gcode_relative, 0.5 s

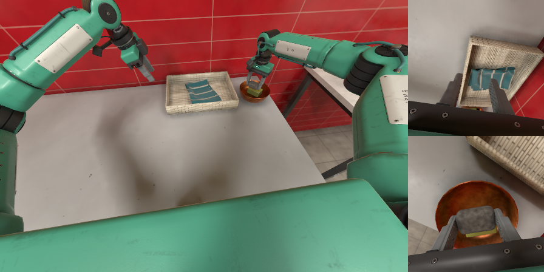R 745 -374 92, 1 0 -100, 76 65 1, 59. L 670 118 242, 15 -30 -94, 99 3 15, 45. Base. Head -9 54. Camera 128 -11 550, 57 -9 -82, -15 -99 0

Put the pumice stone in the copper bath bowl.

T1 G91 G1 X0.8 Y-0.8 Z-48.7 A-0.2 B0.4 C-0.5 S55.5
